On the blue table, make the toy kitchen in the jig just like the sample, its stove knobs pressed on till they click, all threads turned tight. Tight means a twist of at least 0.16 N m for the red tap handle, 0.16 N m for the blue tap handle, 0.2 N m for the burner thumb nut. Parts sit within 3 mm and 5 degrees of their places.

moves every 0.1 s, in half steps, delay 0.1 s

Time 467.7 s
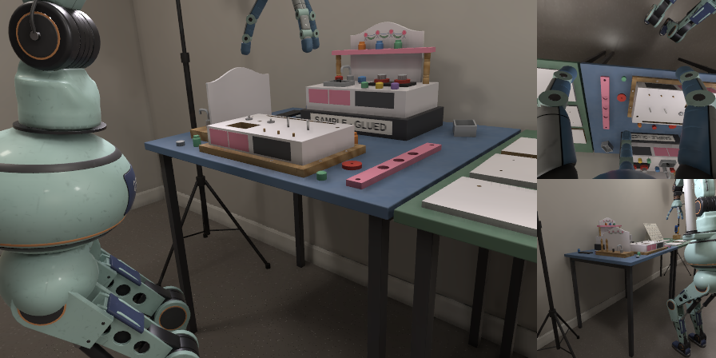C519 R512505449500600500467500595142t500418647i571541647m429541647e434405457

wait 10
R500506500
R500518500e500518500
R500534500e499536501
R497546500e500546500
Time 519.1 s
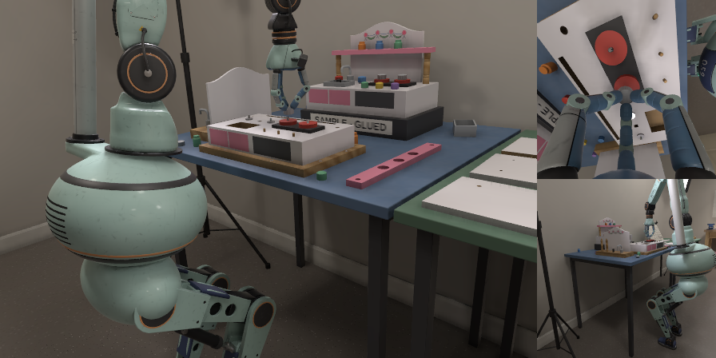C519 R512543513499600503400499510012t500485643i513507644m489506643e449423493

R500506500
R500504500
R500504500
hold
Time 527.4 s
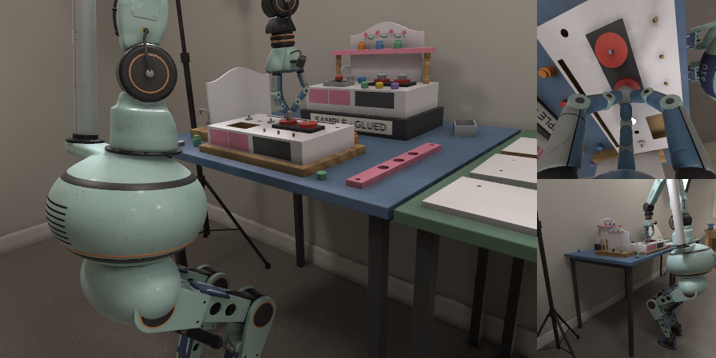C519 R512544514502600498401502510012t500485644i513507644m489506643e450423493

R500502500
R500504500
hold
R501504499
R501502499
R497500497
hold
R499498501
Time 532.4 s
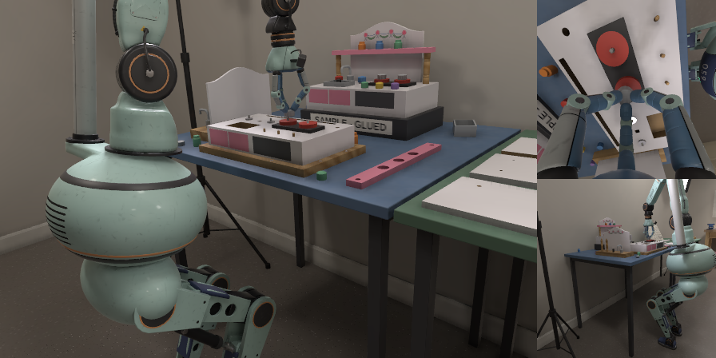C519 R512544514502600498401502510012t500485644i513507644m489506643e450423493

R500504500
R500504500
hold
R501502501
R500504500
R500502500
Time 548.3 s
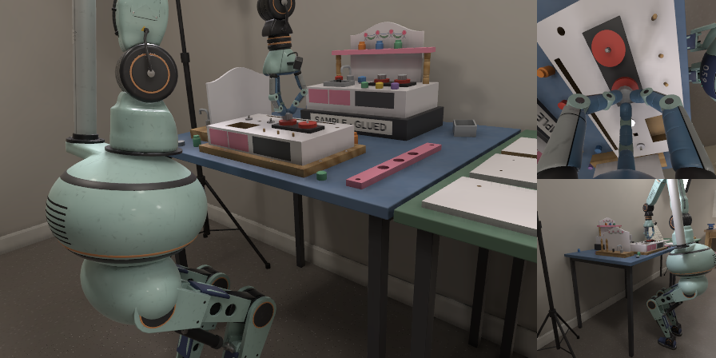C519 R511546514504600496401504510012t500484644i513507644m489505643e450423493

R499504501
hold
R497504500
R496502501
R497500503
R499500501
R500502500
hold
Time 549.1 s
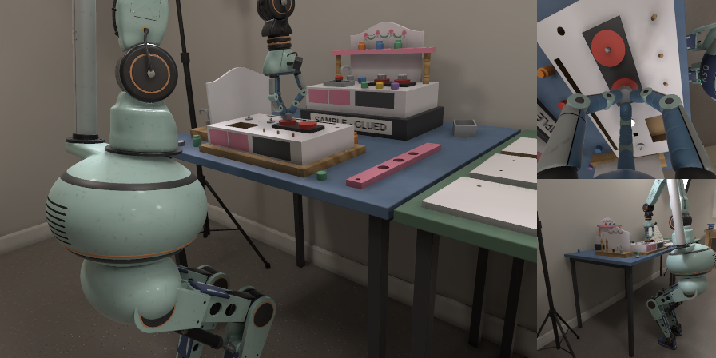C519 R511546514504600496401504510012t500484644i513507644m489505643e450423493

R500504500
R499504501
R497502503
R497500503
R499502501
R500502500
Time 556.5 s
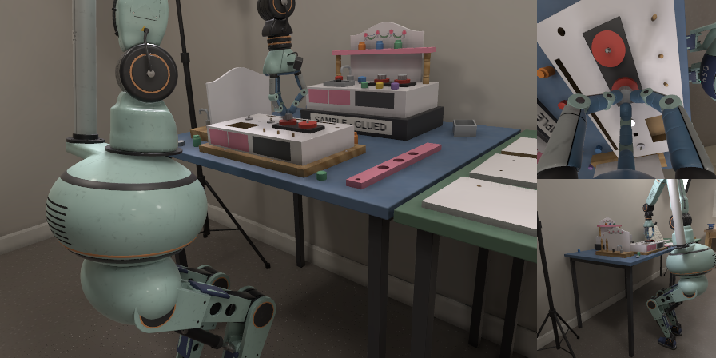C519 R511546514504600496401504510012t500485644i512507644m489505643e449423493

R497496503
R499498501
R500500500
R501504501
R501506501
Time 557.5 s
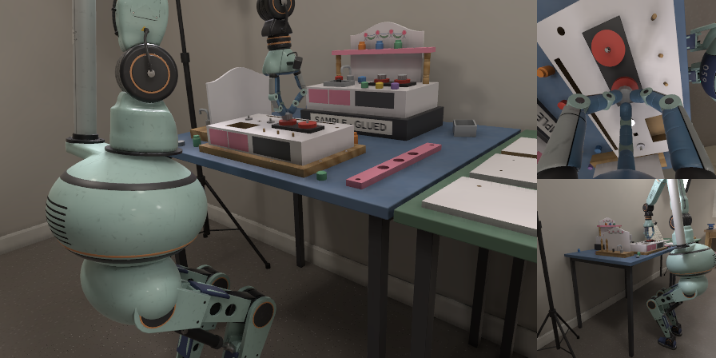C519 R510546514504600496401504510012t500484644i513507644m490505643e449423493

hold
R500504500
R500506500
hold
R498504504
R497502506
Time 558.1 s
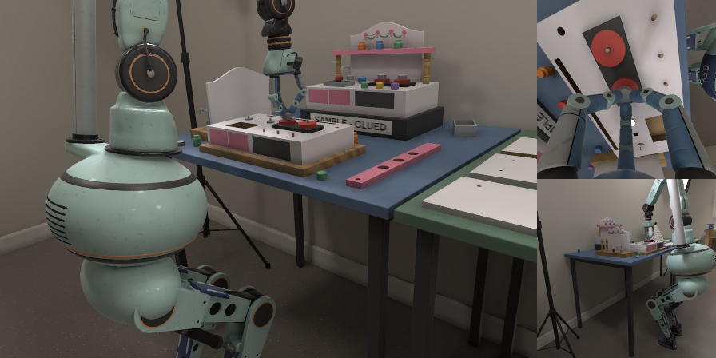C519 R511546514504600496401504510012t500484644i513507644m489505643e450423493

R495500507
R497498506
R500498503
R500500500
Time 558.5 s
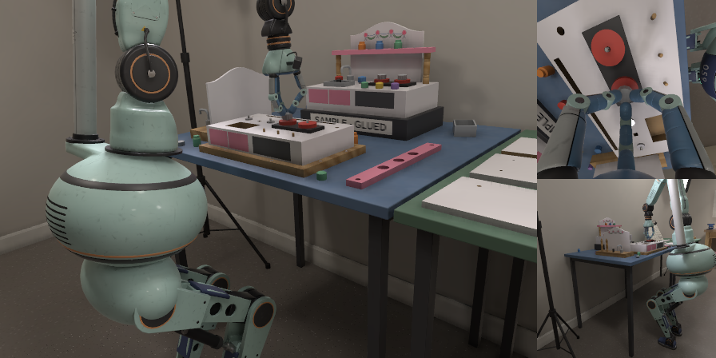C519 R510545514504600496401504510012t500484644i513506644m490505643e449423493

R500502500
hold
R500504503
hold
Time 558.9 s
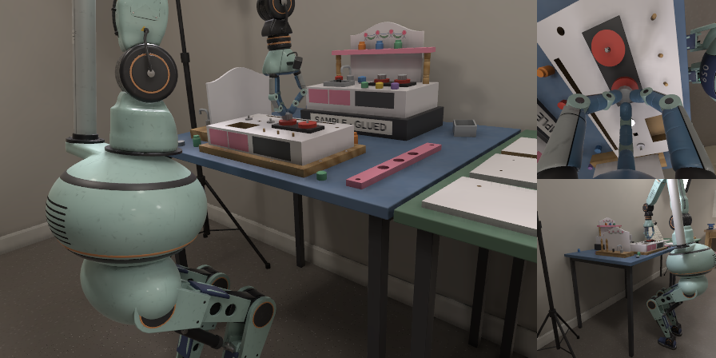C519 R510546514504600496401504510012t500484644i513506644m490505643e450423493

hold
R500498500
R500494500
hold
R499498501501500499500
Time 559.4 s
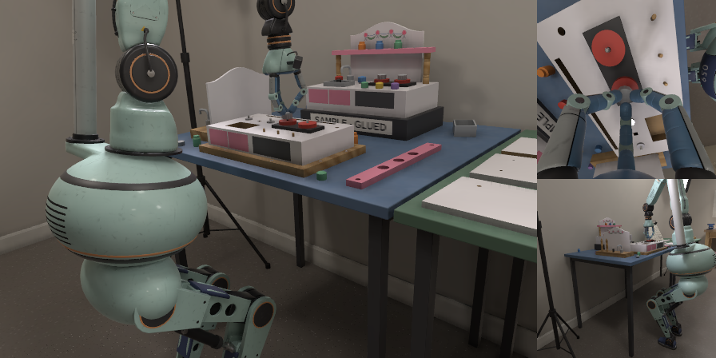C519 R510545514504600496401504510011t500484644i513507644m490505643e449423493

hold
hold
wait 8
R501500501
R501502501
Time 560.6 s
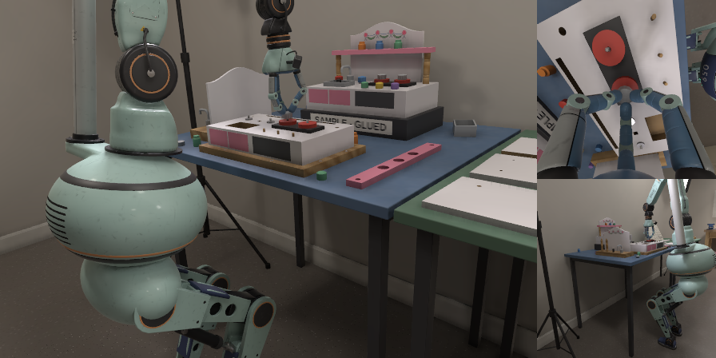C519 R510545514504600497401504510011t500484644i513506644m490505643e449422492

R500504500
hold
R500504500
hold
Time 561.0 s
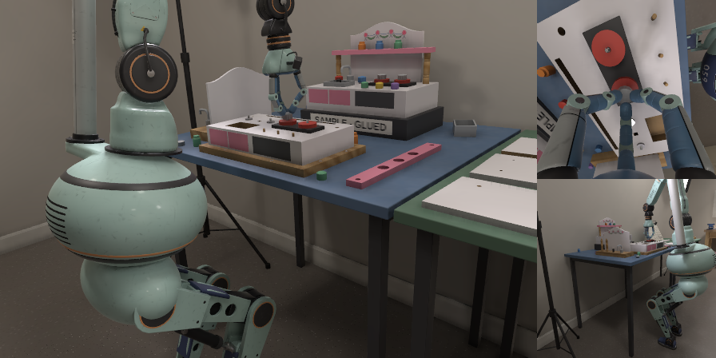C519 R510545514504600497401504510011t500484644i513507644m490505643e449423493

R500500500
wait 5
Rm515492490
Rt500509496i487493492m511495493
Rt500499499i498500498m500501499
Rt500491502i508505502m490507503
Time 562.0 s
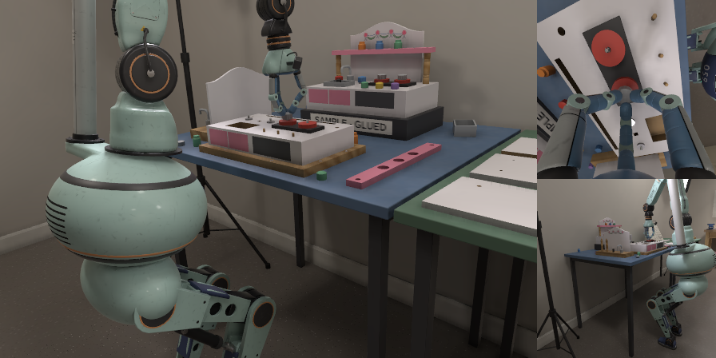C519 R510545514504600497401504510012t500484644i513507644m490505643e449423493

Rt500489503i510506503m487508504
Rt500490503i510506503m488507504
Rt500496501i505503501m494503501
hold
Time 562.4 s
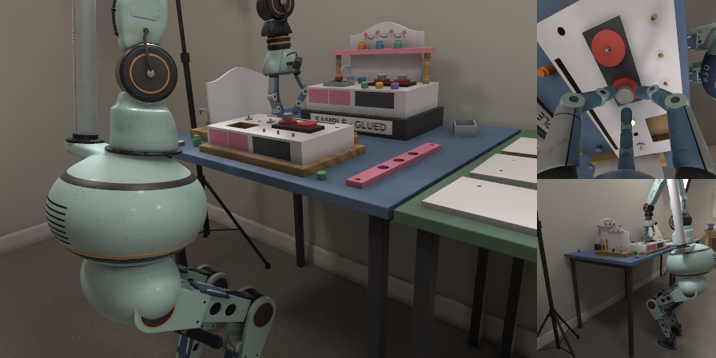C519 R510546514504600497401504510035t500474647i522512647m478513647e449423493

Rt500501500
R503502500501492501500
R504504499503484506500
R506504497503478506500m501500500
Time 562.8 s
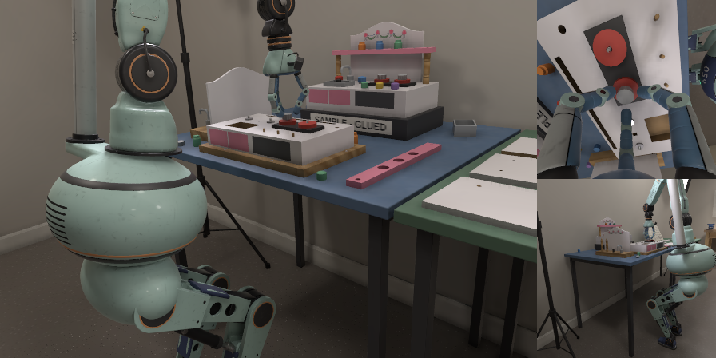C519 R511546514503600498400503506036t500474647i523513646m477513646e449423493

R504504499504476504500
R501506499503476503500
R500506500500476503500
R499504501499480501500
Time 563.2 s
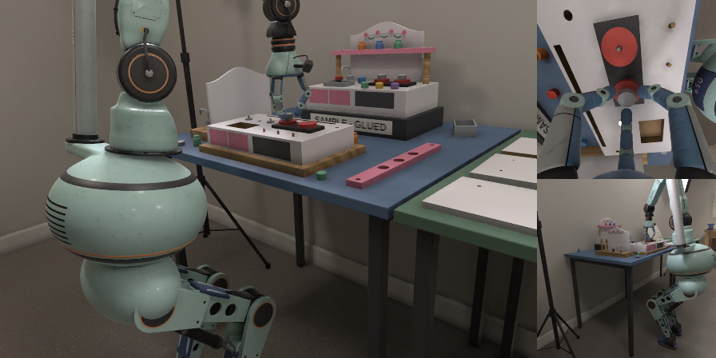C519 R511547514500600500401500488035t500474647i523513646m478513646e452423494

R498502504497484500500
hold
R500502500499498499500
hold
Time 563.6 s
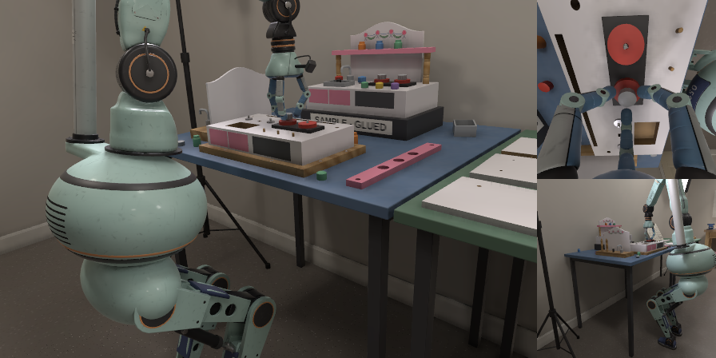C519 R511547514500600498402500479035t500474647i523513646m478513646e453423494

R500500500
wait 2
R502500496504518502500t500505500i496498500m504498500
R503500494504542502500
R503500497501572501500t500505500i496498500m504498500
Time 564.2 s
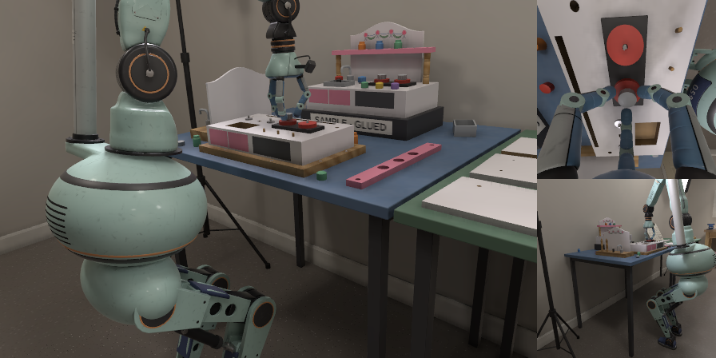C519 R511547514500600499401500484034t500475647i522513646m478513646e453423494

R503500500500598503500t500505500i496498500m504498500
R503500500500612503500t500505500i496498500m504498500
R504500499499614501500t500505500i496497500m504497500
R503500497499612501500t500504498i494496497m505496497
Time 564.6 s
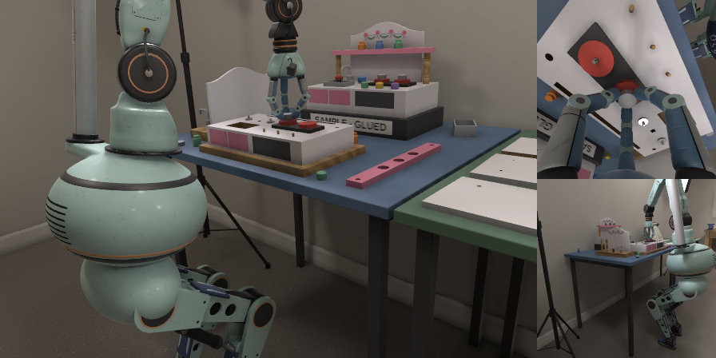C519 R512547513498600500413498549024t500481647i518511647m483511647e453424494

R501502499500610503500t500510494i484491491m514491492
R501502499500610503500t500516491i474488484m522487486
R503500497500612503500t500517490i473488483m523488485
R500500497500614503500t500516491m522489486
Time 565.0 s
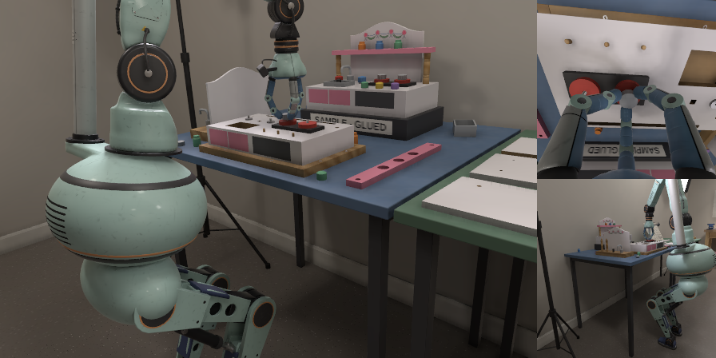C519 R512548513497600501479498598020t500484646i519509647m484508646e454424494

R500498497499614501500i474489485
R503498497499610501500t500515492m521490487
R503498497500612500500i473489484
R502498496500614500500
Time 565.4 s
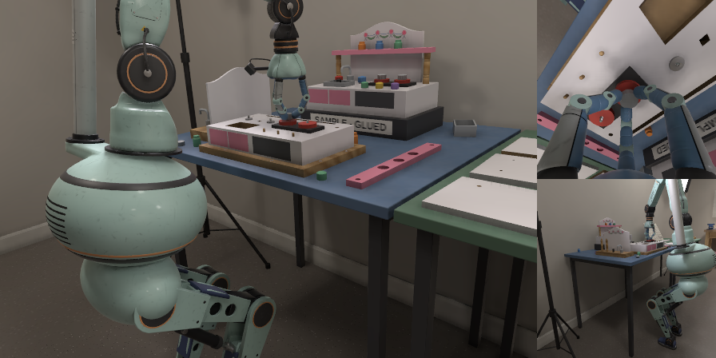C519 R512548513497600503559500580019t500485645i519509647m485508645e454424494

R500498497500612503500
R499498499500612503500
R500498497499612501500i472491484m520490488
R500498497499612501500
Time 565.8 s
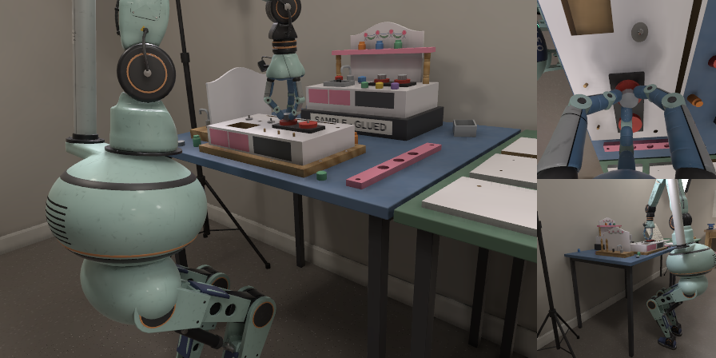C519 R511548513499600504600501507020t500484645i520508647m486508645e453423494

R500498497500612503500
R500498497500612503500
R499498499499610501500t501516492i471492484m520492489
R499498499499614501500
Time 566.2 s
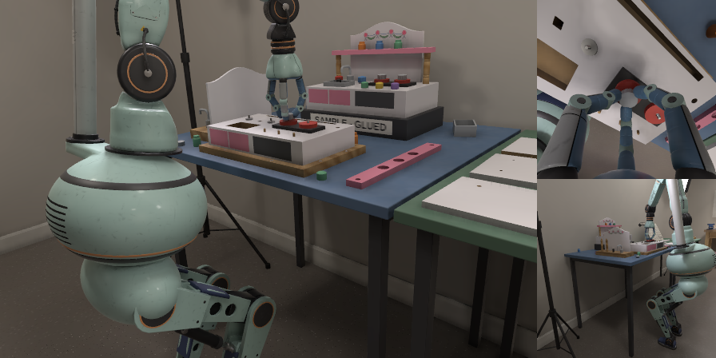C519 R511548513500600503572502430020t500484646i520508647m486507645e452423494

R497498497499612501500
R497500497500612503500t501516491i471491483
R499500499500614503500
R500498497500612503500
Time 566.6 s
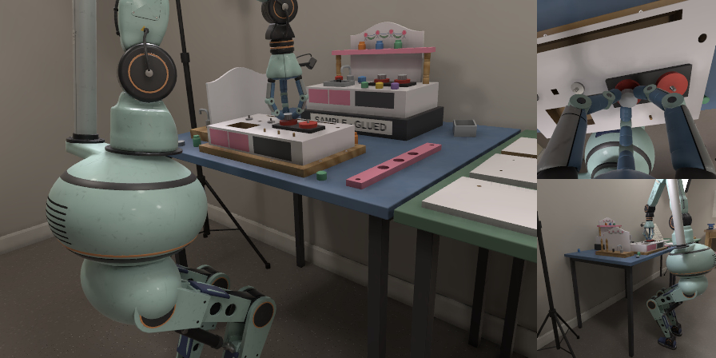C519 R511548514501600502494502400020t500483646i519508646m485507645e452423494

R497498497500606503500
R497498497498592504500t501516492i471491483m522494487
R497498497499568501500t501516492i472491484
R496500498499540501500
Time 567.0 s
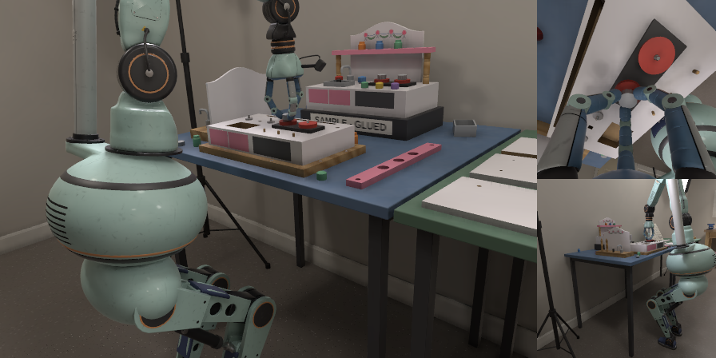C519 R512548514501600501425501434020t500483646i518509646m484507646e452423494

R496498498
hold
Rt501515493i473490484m523494488
R499500499500500500500
hold
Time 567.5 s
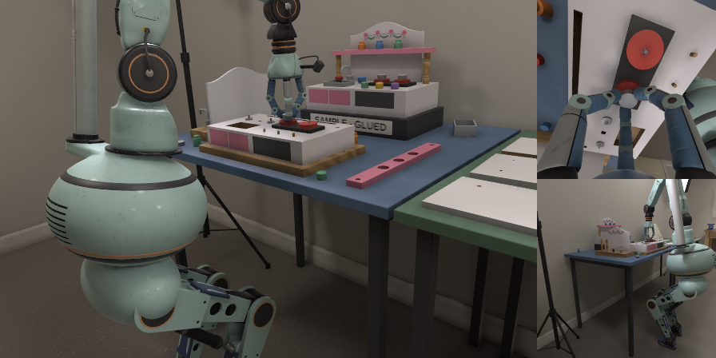C519 R512548514500600500415501448020t500484646i518510646m484507645e453423494

Rt501514493m524495487
hold
R500500500500500500500
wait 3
R499500499500498500500t501512494i475489485m523493487
R496498498500492500500t500506497i487495494m512497495
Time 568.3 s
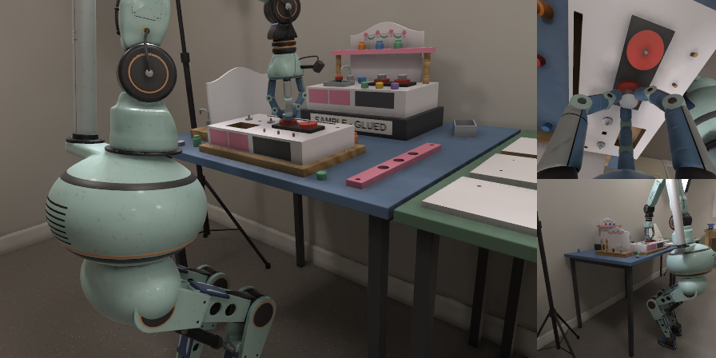C519 R512548514501600500414501449020t500484645i518510646m484508646e453423494

R493498498500482500500t500499500i500500501m500501500
R494500497500460500500t500498500i502501500m498502500
R494500497500434500500t500497500i503502500m497503500
R497500497500410500500t500498499i503502499m497503500
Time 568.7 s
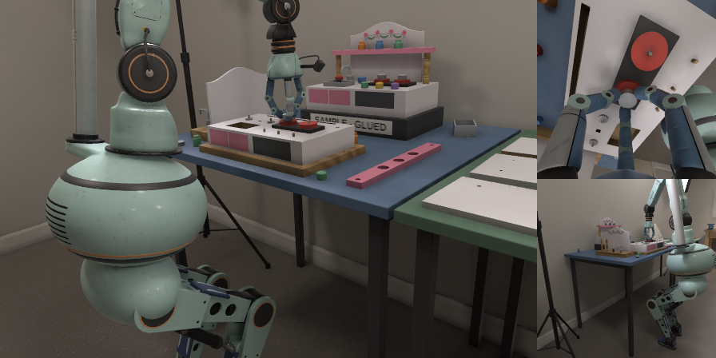C519 R511548514501600500423501436024t500481646i519510647m482508646e452423494

R499500496501394499500
R502500496501388499500i500501500
R503498497501386499500i499500500
R504500499500382500500
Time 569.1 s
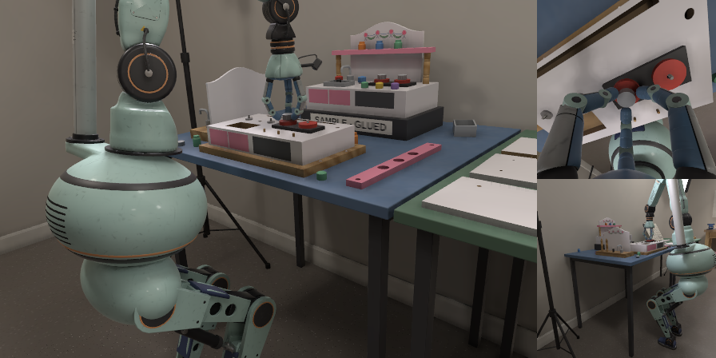C519 R511548513500600502489502401030t500478646i521512646m480511646e452423494

R503500500499384499500
R501500501499382499500
R500500500501382499500
R500500500501384499500
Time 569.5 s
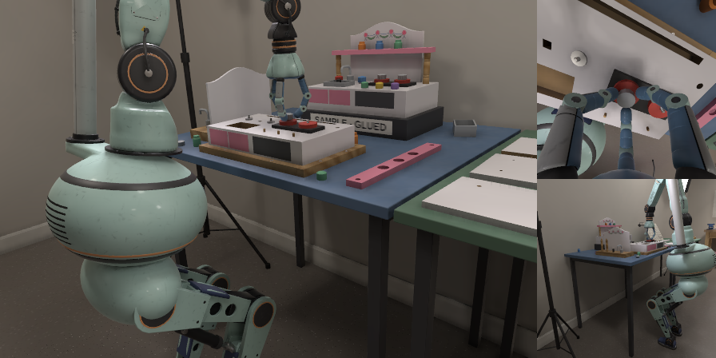C519 R512548513500600501570501428030t500478646i520512646m480511646e453423494

R500500500500386497500
R500500500500384497500
R500500500500384497500
R500500500500382497500t500499500
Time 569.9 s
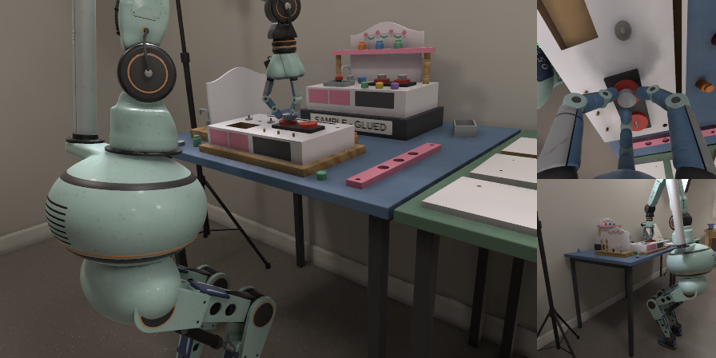C519 R512548513500600502600500507029t500479645i520512646m480511646e453423494

R500500500499384499500t500498501i501500500m499501500
R500500500499386499500t500497501
R500500500501386499500i501500501
R500500500501386499500
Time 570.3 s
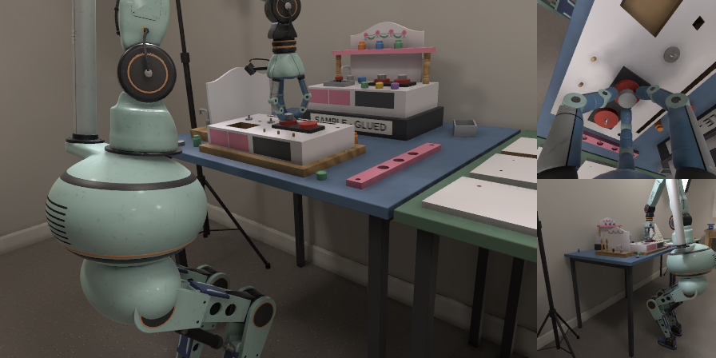C519 R512548513500600501557499582031t500477646i521512646m479512646e453423494

R500500500500386497500
R500500500500384497500
R500500500500384497500t500499500
R500500500500382497500
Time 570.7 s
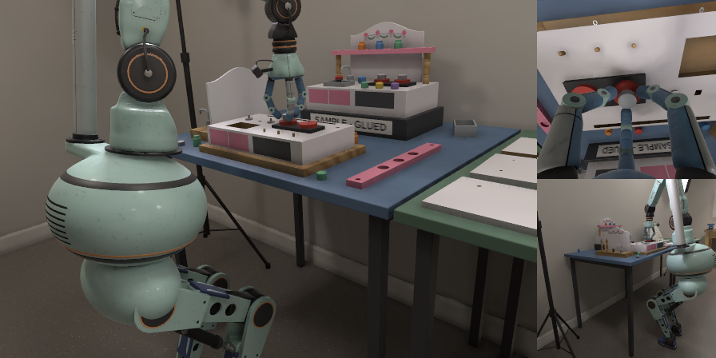C519 R512548513499600502475498597033t500476646i522512647m479512646e453423494

R500500500500386497500
R500500500500384497500
R500500500500390497500
R500500500500406497500
